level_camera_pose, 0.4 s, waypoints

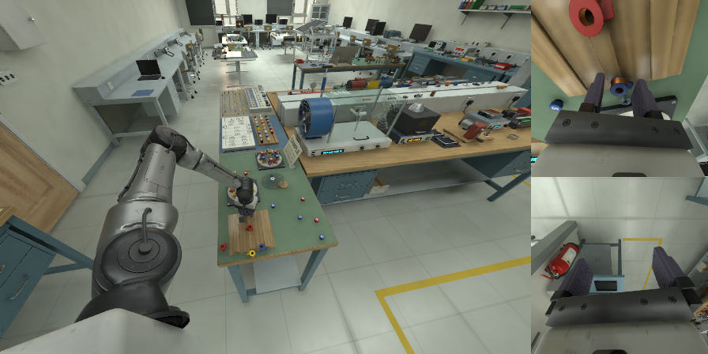R 373 273 -489, 0 100 0, -36 0 93, 94. L -89 724 495, -2 100 1, -97 -2 26, 44. Base. Head 69 45. Camera 751, 0 70 71, 100 0 0
R593568128500600500464500593094 L478681374498600501403498526044 B500500500 E500500

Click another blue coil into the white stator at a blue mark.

L478681374498600501404498526004
